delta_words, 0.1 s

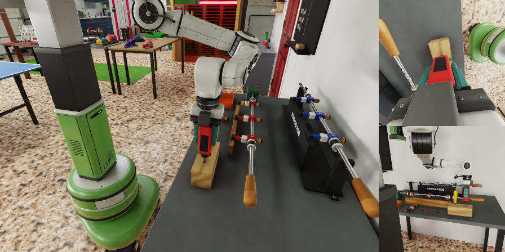R 55 380 569, 0 100 1, -96 0 29, 47. Base. Camera 1366, 0 50 86, 100 0 0

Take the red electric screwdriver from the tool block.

R right 0 tipaway 0 close 10 B500500500
